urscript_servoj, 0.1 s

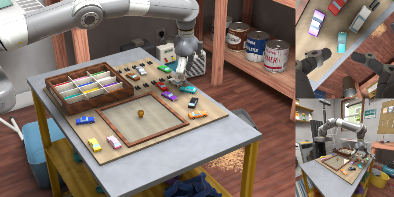R joints 15 71 24 38 -43 81 -62, 848 -77 99, 7 7 -100, 79 60 10, 42, tips 0 -41 167, 30 125 157, 0 24 160, -30 122 160. Torso joints 771. Base. Camera -33 -1313 914, 42 74 -52, 86 -51 -4
servoj([0.2607, 1.2425, 0.4190, 0.6701, -0.7472, 1.4211, -1.0740])
rq_move(185)
set_thumb([0.000, -0.041, 0.167])
set_index([0.030, 0.125, 0.157])
set_middle([0.000, 0.024, 0.160])
set_ring([-0.030, 0.122, 0.160])
set_torso([0.771])
set_base([0.000, 0.000, 0.0000])

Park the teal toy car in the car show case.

servoj([0.2604, 1.2893, 0.4137, 0.6448, -0.7376, 1.3810, -1.0453])
rq_move(205)
set_thumb([0.000, -0.031, 0.158])
set_middle([0.000, 0.021, 0.160])
set_ring([-0.030, 0.125, 0.156])
set_base([0.000, 0.000, -0.0005])
